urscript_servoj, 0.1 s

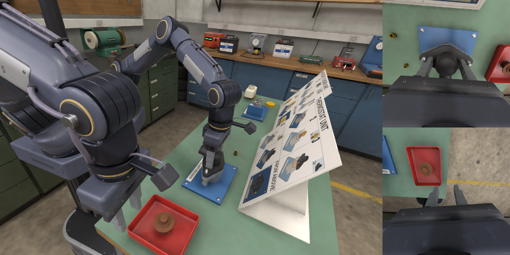R joints 15 23 7 89 -25 68 1, 478 -336 171, 0 0 -100, 0 -100 0, 36. L joints -24 62 4 59 -23 70 28, 572 -32 93, 0 0 -100, -14 -99 0, 64. Torso joints 530. Camera 642 -484 493, -28 80 -54, 93 36 6
servoj([0.2588, 0.3944, 0.1270, 1.5450, -0.4289, 1.1841, 0.0164]) # right
rq_move(172) # right
servoj([-0.4199, 1.0763, 0.0695, 1.0292, -0.3993, 1.2236, 0.4884]) # left
rq_move(106) # left
set_torso([0.530])

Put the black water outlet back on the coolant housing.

rq_move(101) # left
